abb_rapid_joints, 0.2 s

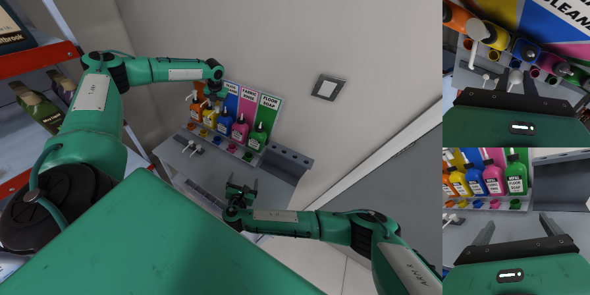R joints 57 1 -117 102 -20 -94 -72, 463 145 108, 92 25 -29, 26 -96 0, 100. L joints 97 55 -109 82 90 -71 39, 684 437 246, 15 3 -99, 20 -98 0, 30. Torso joints 705. Base. Camera 120 45 732, 54 35 -76, 55 -84 0
T_ROB_R: MoveAbsJ [57.4,0.5,-117.1,101.8,-20.3,-94.4,-72.1], vmax, fine, tool0;
T_ROB_R: g_MoveTo 100.0;
T_ROB_L: MoveAbsJ [97.3,55.0,-108.7,82.0,90.3,-71.1,39.0], vmax, fine, tool0;
T_ROB_L: g_MoveTo 30.2;
Set_torso [705.0];
Set_base [0.0,0.0,0.0];

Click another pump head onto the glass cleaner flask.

T_ROB_R: MoveAbsJ [57.3,0.5,-117.2,101.6,-20.4,-94.3,-72.0], vmax, fine, tool0;
T_ROB_L: MoveAbsJ [98.3,49.9,-107.7,75.1,92.6,-73.2,36.9], vmax, fine, tool0;
T_ROB_L: g_MoveTo 21.2;
Set_torso [706.3];
Set_base [0.0,0.1,0.0];
